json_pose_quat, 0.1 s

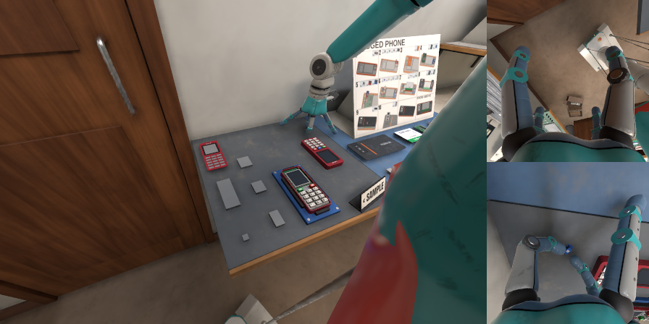R 359 -612 810, 0 0 -100, -48 88 0, 14, tips 0 -14 111, 92 0 112, 0 14 111, -95 0 109. L 452 199 1199, 0 0 -100, 0 -100 0, 126, tips 0 73 123, 73 0 123, 0 -73 123, -73 0 123. Base. Head -45 43. Camera 135 -59 1163, 52 -52 -68, -71 -71 0
{"right": {"position": [0.359, -0.612, 0.810], "rotation": [0.001, -0.250, 0.968, 0.001], "gripper": 0.014, "thumb": [0.000, -0.014, 0.111], "index": [0.092, 0.000, 0.112], "middle": [0.000, 0.014, 0.111], "ring": [-0.095, 0.000, 0.109]}, "left": {"position": [0.452, 0.199, 1.199], "rotation": [0.001, 1.000, 0.000, -0.001], "gripper": 0.126, "thumb": [0.000, 0.073, 0.123], "index": [0.073, 0.000, 0.123], "middle": [0.000, -0.073, 0.123], "ring": [-0.073, 0.000, 0.123]}, "base": [0.000, 0.000, 0.000], "head": [-0.784, 0.751]}

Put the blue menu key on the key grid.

{"right": {"position": [0.359, -0.613, 0.806], "index": [0.096, 0.000, 0.108], "middle": [0.000, 0.013, 0.111]}}
